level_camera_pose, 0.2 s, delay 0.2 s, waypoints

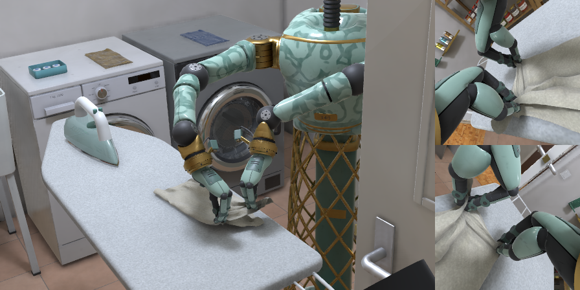R -35 718 1154, -2 100 -5, 63 -3 -78, 0, tips 13 33 105, 19 44 106, 3 37 104. L 35 717 1199, 0 100 -2, 39 2 92, 0, tips 14 -27 104, 18 -39 104, 3 -36 104. Camera 1642, -2 42 91, 100 6 0
R491679539498600495563497422000t500500500i500500500m500500500 L509679550500600498539502592000t500500500i500500500m500500500

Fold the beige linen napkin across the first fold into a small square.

R491682539499600495562497422000t504532482i496474486m502491494 L509682551t500495498i500492501m500484502
